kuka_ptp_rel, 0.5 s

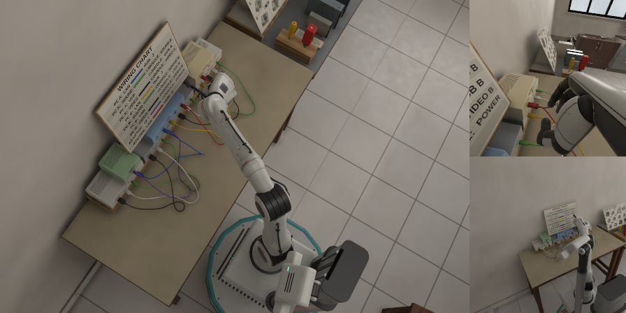R joints 29 11 92 -53 53 85, 622 -410 178, 45 -9 -89, -16 -99 2, 16, tips 24 41 155, 24 93 156, 9 63 101, -14 58 90, -31 56 80. Torso joints 375. Base. Camera 138 379 1973, 12 -31 -94, -86 -51 6

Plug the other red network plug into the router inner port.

PTP_REL {A1 -0.38, A2 -1.96, A3 1.58, A4 0.31, A5 0.48, A6 -0.51}
GRIP(36.4)
SET_thumb({thumb_x -4.0, thumb_y -7.6, thumb_z 8.9})
SET_index({index_x -2.2, index_y 9.2, index_z 11.2})
SET_middle({middle_x 0.1, middle_y -0.8, middle_z 3.7})
SET_ring({ring_x 0.1, ring_y -1.3, ring_z 3.4})
SET_little({little_x 0.3, little_y -0.5, little_z 3.7})
